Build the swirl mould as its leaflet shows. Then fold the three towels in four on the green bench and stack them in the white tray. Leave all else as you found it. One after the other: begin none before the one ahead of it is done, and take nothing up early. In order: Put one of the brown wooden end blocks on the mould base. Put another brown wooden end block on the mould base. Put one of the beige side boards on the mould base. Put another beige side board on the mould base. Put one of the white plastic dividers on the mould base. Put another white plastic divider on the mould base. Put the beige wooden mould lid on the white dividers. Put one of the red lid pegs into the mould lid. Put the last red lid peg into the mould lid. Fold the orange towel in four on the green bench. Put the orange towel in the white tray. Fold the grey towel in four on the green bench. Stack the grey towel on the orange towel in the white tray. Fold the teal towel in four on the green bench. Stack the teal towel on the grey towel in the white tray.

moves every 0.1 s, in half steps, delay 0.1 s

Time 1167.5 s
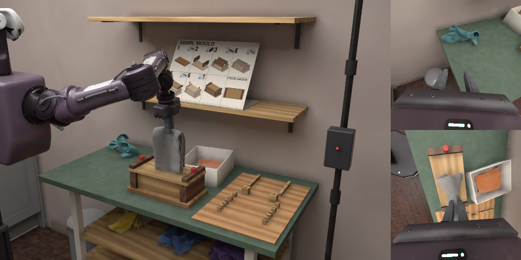C517 R474612594508598519555480581009e460547508 L332637687559571539555500417039e229571621

hold
hold
hold
hold
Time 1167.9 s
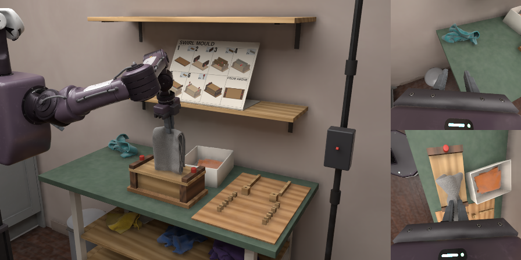C517 R474612594508598519555480581009e460547508 L332637687559571539555500417039e229571621

hold
hold
hold
hold
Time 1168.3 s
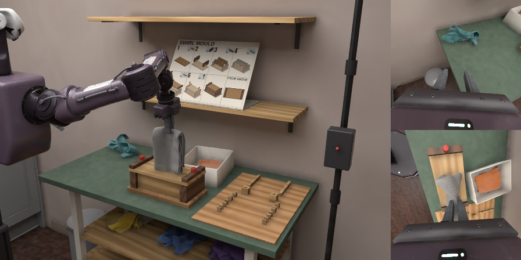C517 R474612594508598519555480581009e460547508 L332637687559571539555500417039e229571621

hold
hold
hold
hold
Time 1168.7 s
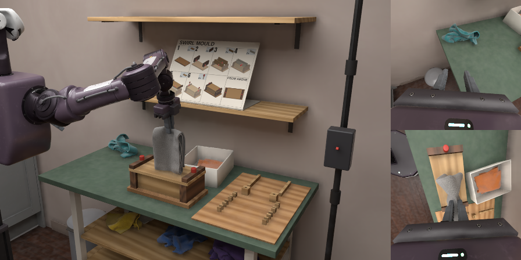C517 R474612594508598519555480581009e460547508 L332637687559571539555500417039e229571621

hold
hold
hold
hold
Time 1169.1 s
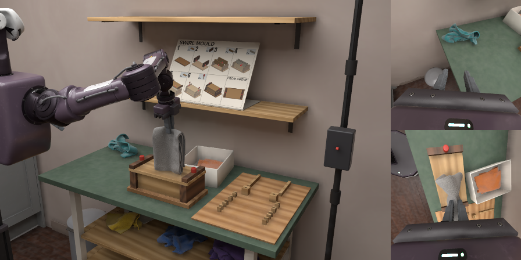C517 R474612594508598519555480581009e460547508 L332637687559571539555500417039e229571621

hold
hold
hold
hold
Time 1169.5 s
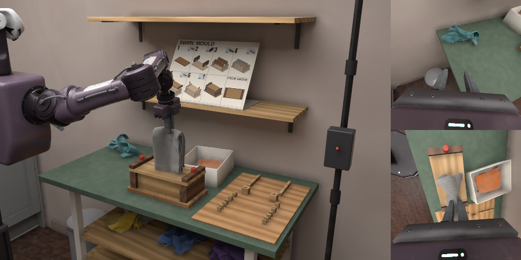C517 R474612594508598519555480581009e460547508 L332637687559571539555500417039e229571621

hold
hold
hold
hold
